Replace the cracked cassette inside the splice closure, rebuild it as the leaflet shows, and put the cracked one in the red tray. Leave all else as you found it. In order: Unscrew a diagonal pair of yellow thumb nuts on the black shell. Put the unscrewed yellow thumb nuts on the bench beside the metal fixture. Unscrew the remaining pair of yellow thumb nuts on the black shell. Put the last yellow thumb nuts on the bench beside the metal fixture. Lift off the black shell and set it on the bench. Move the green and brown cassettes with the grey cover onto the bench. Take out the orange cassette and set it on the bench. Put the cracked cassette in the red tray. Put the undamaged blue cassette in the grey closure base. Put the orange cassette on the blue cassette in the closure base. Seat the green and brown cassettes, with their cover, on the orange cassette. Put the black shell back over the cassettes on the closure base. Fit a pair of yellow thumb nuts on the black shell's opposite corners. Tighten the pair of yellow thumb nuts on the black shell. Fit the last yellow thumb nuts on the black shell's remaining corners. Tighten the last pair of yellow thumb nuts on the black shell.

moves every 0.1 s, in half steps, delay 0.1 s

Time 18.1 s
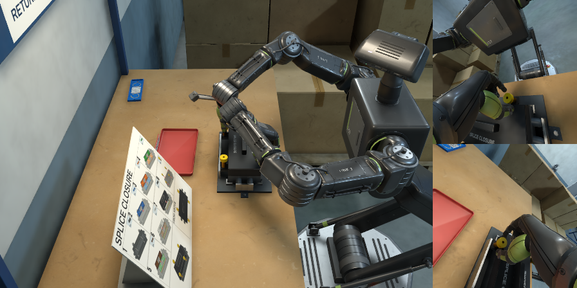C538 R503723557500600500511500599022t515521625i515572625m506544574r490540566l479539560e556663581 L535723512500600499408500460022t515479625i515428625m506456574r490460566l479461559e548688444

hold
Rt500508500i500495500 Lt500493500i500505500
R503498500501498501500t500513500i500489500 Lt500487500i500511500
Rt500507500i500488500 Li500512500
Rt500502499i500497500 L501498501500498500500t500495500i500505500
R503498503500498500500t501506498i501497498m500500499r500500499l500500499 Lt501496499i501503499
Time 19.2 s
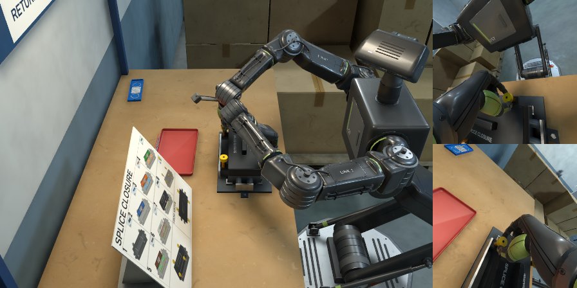C538 R503723556500600500495500600010t515529624i516565625m506544571r490540563l479540557e558660585 L535723512500600499415499447009t514470625i515436625m506456572r490460563l479460556e551687439

R501496501500394500500i501489497m500500497r500500497l500500498 L503498500501394501500m500500497r500500497l501499498e553488417
R500496503500390500500m500500497r500500497l500500498 L501498501500390500500
R500496503500392500500e529496596 L500498500501392501500m500500497r500500497l500500498e557472436
R501498501500396500500m500500497r500501497l500501498 L499498501501396501500e559456448
R501496501499402501500 L500498500501402501500
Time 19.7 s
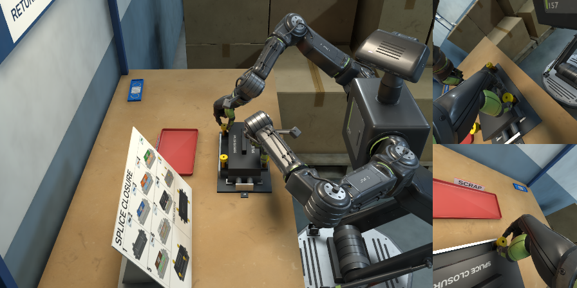C538 R503723557501600501414500551010t516529624i515565625m507544567r490540559l479540554e565657609 L535723512500600499498499400009t514469624i515436625m506456567r490460559l479460553e565680421

R500498500499410501500t500514496m500500497l500501498 L500496500501410501500m500500497r500499498l500499498e537448488
R500498500500414500500 L501496501501414501500
R500498500500416500500i502488497m500501498r499501499e515538562 L501498501501416501500
R501498501499416499500 L500498503501416501500i502514496m500499498r499499499
R501498501499416499500 L499496501501414501500
